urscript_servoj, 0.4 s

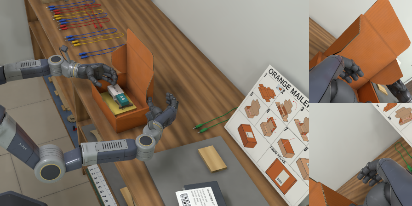R joints 21 43 -17 44 105 -55 -6, 691 -143 957, 13 99 0, 99 -13 1, 52, tips 15 14 124, 21 81 125, 4 81 126, -12 81 122, -28 82 110. L joints 57 19 -66 84 103 -32 0, 559 59 928, 20 -98 -6, -98 -20 -6, 52, tips 15 -13 124, 21 -80 125, 4 -80 125, -12 -81 121, -29 -82 110. Torso joints 557. Base. Camera 165 -1164 1925, 34 68 -65, 91 -41 4
servoj([0.3749, 0.7487, -0.3028, 0.7661, 1.8372, -0.9584, -0.1011]) # right
rq_move(117) # right
set_thumb([0.015, 0.014, 0.124]) # right
set_index([0.021, 0.081, 0.125]) # right
set_middle([0.004, 0.081, 0.126]) # right
set_ring([-0.012, 0.081, 0.122]) # right
set_little([-0.028, 0.082, 0.110]) # right
servoj([0.9865, 0.3266, -1.1595, 1.4665, 1.7968, -0.5593, -0.0029]) # left
rq_move(116) # left
set_thumb([0.015, -0.013, 0.124]) # left
set_index([0.021, -0.080, 0.125]) # left
set_middle([0.004, -0.080, 0.125]) # left
set_ring([-0.012, -0.081, 0.121]) # left
set_little([-0.029, -0.082, 0.110]) # left
set_torso([0.557])
set_base([0.000, 0.000, 0.0000])

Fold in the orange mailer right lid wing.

servoj([0.3643, 0.7599, -0.3086, 0.7509, 1.8343, -0.9724, -0.0967]) # right
rq_move(118) # right
set_index([0.021, 0.080, 0.125]) # right
set_middle([0.004, 0.080, 0.126]) # right
set_ring([-0.013, 0.081, 0.122]) # right
set_little([-0.028, 0.083, 0.110]) # right
servoj([0.9509, 0.2813, -1.1098, 1.3989, 1.9250, -0.5893, -0.0838]) # left
set_middle([0.004, -0.081, 0.125]) # left
set_little([-0.031, -0.081, 0.110]) # left
set_torso([0.555])
set_base([0.000, 0.000, 0.0002])
